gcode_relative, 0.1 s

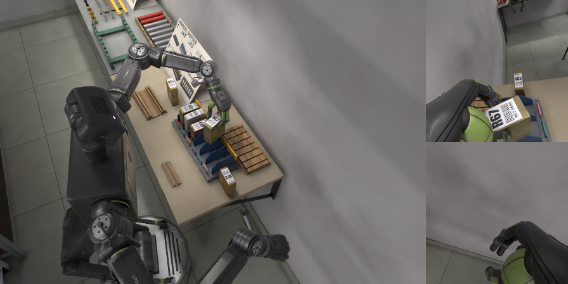R 521 -322 263, 2 1 -100, 100 1 2, 26, tips 15 26 125, 24 67 125, 6 67 125, -10 40 66, -22 39 59. L 453 265 256, -25 -17 -95, -61 80 2, 41, tips 16 -18 125, 24 -74 125, 6 -74 125, -10 -43 56, -22 -42 51. Base. Camera 249 -611 1326, 13 58 -81, 98 -20 1

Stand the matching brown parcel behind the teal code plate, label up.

T1 G91 G1 X0.0 Y0.0 Z0.0 A0.0 B0.0 C0.0 S25.7
T2 G91 G1 X-7.5 Y-10.0 Z0.3 A0.1 B-0.2 C-6.0 S25.8
